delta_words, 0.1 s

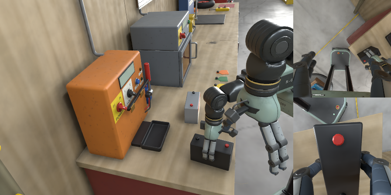R 179 671 610, 0 100 0, -47 0 -88, 59, tips 0 -40 145, 12 36 147, -12 36 147. L 195 395 370, 0 100 0, -44 0 90, 126, tips 0 75 145, 12 -74 147, -12 -74 147. Camera 730, -6 55 83, 99 11 0

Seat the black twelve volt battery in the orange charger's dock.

R left 4 up 36 away 3 cw 5 close 15t500530492i500475494m500475494 L right 0 tipaway 0
